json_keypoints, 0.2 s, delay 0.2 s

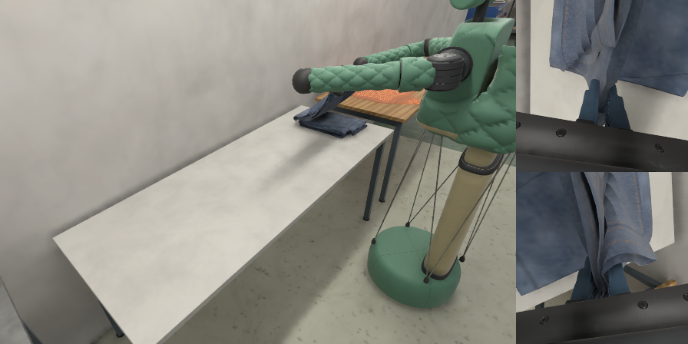R 745 -206 234, 42 14 -90, 90 -1 43, 15. L 744 -54 232, 42 -14 -90, -91 0 -42, 9. Base. Camera -234 1598 955, 59 -59 -56, -73 -69 -5
{"right": {"points": [694.2, -222.8, 341.7, 729.2, -206.3, 226.8, 760.6, -206.5, 241.6]}, "left": {"points": [694.0, -37.0, 339.7, 731.1, -53.7, 225.9, 757.5, -53.7, 238.2]}, "base": [0.0, 0.0, 0.000]}

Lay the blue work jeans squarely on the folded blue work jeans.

{"right": {"points": [670.5, -224.5, 324.3, 715.6, -208.2, 213.3, 741.6, -208.4, 227.9]}, "left": {"points": [670.7, -38.5, 321.9, 716.8, -55.5, 211.6, 740.2, -55.5, 224.6]}}
